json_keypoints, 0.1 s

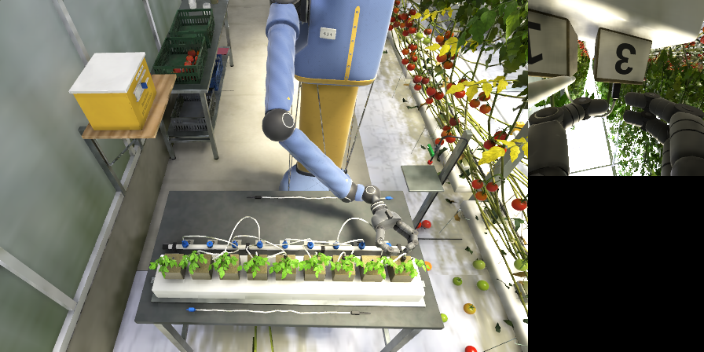R 898 283 965, 92 38 -2, -38 92 -8, 23, tips 0 -23 159, 15 22 160, -15 22 160. Base. Camera 1507 -84 2056, -63 -13 -77, -15 99 -4
{"arm": {"points": [787.3, 237.1, 967.5, 906.2, 263.6, 967.0, 889.9, 302.8, 963.7], "thumb": [0.0, -23.0, 158.7], "index": [15.2, 21.8, 159.8], "middle": [-15.2, 22.2, 159.7]}, "base": [0.0, 0.0, 0.000]}

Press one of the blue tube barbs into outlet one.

{"arm": {"points": [765.4, 228.4, 970.9, 883.5, 258.1, 967.1, 866.6, 295.9, 966.0], "thumb": [0.0, -21.5, 158.7], "index": [15.2, 20.2, 159.9], "middle": [-15.2, 20.6, 159.8]}}
